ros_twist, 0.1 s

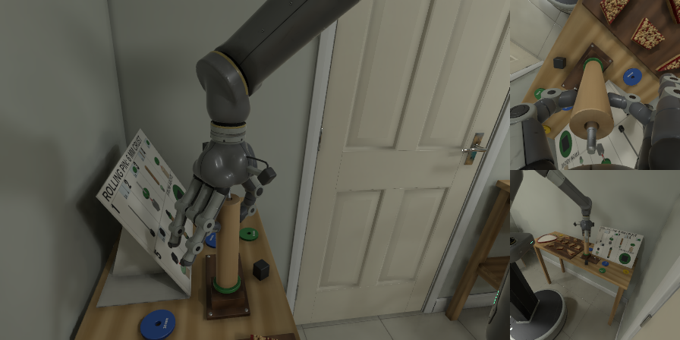R 561 232 197, 0 1 -100, -3 100 1, 38, tips 0 -36 159, 30 106 171, 0 26 159, -30 94 176. Camera 192 526 526, 65 -64 -41, -69 -73 5

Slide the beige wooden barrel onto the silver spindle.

twist: {linear: {x: 0.000, y: 0.000, z: 0.000}, angular: {x: 0.00, y: 0.00, z: 0.00}}
gripper: {position: 0.040}
thumb: {thumb_x: 0.000, thumb_y: -0.006, thumb_z: 0.021}
index: {index_x: 0.000, index_y: 0.000, index_z: 0.000}
middle: {middle_x: 0.000, middle_y: 0.020, middle_z: -0.009}
ring: {ring_x: 0.000, ring_y: 0.000, ring_z: 0.000}
